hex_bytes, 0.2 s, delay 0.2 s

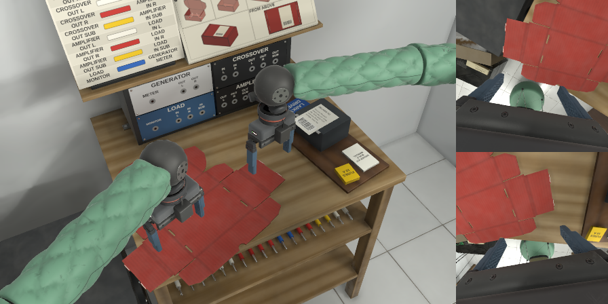R 56 822 753, -4 99 -10, 75 10 65, 110. L -154 810 547, 0 100 0, 71 0 70, 110. Base. Camera 968, -4 73 69, 100 6 0

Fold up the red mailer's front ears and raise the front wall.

80178E7E77AE80C7D90007FE7FC800800800800000800800800
